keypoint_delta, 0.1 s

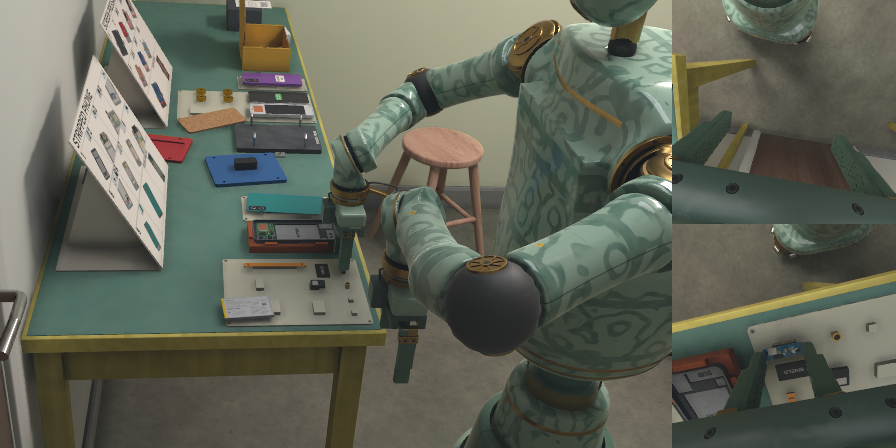R 86 828 1288, 0 100 0, 14 0 -99, 41. L 150 740 926, 0 100 -1, 10 -1 -99, 110. Base. Camera 859, 5 51 86, 100 -9 0

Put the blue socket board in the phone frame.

R498480524493498498492500507 B500500500
